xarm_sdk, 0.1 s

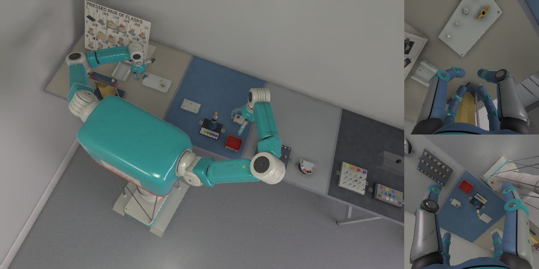R 338 -363 1281, 0 0 -100, 0 100 0, 126, tips 0 -73 123, 72 0 123, 0 72 123, -72 0 123. L 441 302 990, -2 0 -100, 10 -99 0, 33, tips 0 24 123, 24 0 123, 0 -23 124, -24 0 123. Base. Camera -293 -350 2419, 38 10 -92, 47 -88 10
right.set_servo_cartesian([337.8, -363.3, 1281.4, 180.0, 0.0, 180.0])
right.set_gripper_position(850)
right.move_thumb(0.0, -72.6, 123.2)
right.move_index(72.4, 0.0, 123.3)
right.move_middle(0.0, 72.4, 123.3)
right.move_ring(-72.4, 0.0, 123.3)
left.set_servo_cartesian([441.2, 301.7, 990.4, -179.9, 1.4, 5.8])
left.set_gripper_position(225)
left.move_thumb(0.0, 23.5, 123.4)
left.move_index(24.1, 0.0, 123.1)
left.move_middle(0.0, -23.2, 123.6)
left.move_ring(-24.0, 0.0, 123.0)
base.move(0.0, 0.0, 0.0)

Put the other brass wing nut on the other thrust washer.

right.move_index(72.3, 0.0, 123.3)
right.move_ring(-72.3, 0.0, 123.3)
left.set_servo_cartesian([472.9, 255.2, 959.7, -179.8, 1.0, 18.7])
left.set_gripper_position(223)
left.move_thumb(0.0, 23.9, 123.4)
left.move_index(24.0, 0.0, 123.2)
left.move_middle(0.0, -23.3, 123.5)
left.move_ring(-23.9, 0.0, 123.0)
